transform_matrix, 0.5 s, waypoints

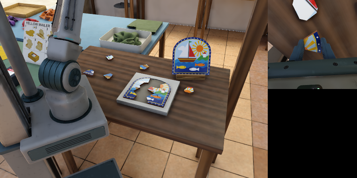R 90 336 62, -1 0 -100, 98 22 -1, 38. Base. Camera 65 -648 690, 30 73 -62, 91 -41 -3
matrix: -0.219 0.976 -0.007 0.090 0.976 0.219 0.004 0.336 0.005 -0.006 -1.000 0.062; gripper: 0.038
base: 0.000 0.000 0.000

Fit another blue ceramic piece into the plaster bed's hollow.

matrix: -0.247 0.969 -0.005 0.257 0.969 0.247 0.000 0.259 0.002 -0.005 -1.000 0.067; gripper: 0.027
